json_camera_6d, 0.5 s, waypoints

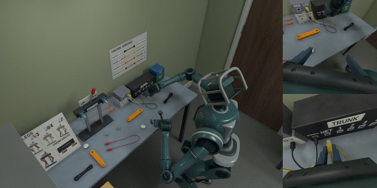R 29 -1 1982, -44 24 86, 71 -50 50, 16. L 131 197 1650, -12 -7 99, 99 0 12, 110. Base. Camera 1443, -1 -71 -70
{"right": {"position": [0.029, -0.001, 1.982], "rotation": [-0.556, -0.830, -0.048, 0.706, -0.502, 0.500], "gripper": 0.016}, "left": {"position": [0.131, 0.197, 1.650], "rotation": [0.003, -0.998, -0.070, 0.993, -0.005, 0.116], "gripper": 0.110}, "base": [0.000, 0.000, 0.000]}

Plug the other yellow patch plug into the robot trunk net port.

{"right": {"position": [0.026, 0.000, 1.989], "rotation": [-0.556, -0.830, -0.051, 0.705, -0.503, 0.500], "gripper": 0.000}, "left": {"position": [0.131, 0.197, 1.650], "rotation": [0.003, -0.998, -0.070, 0.993, -0.005, 0.116], "gripper": 0.110}, "base": [0.000, 0.000, 0.000]}
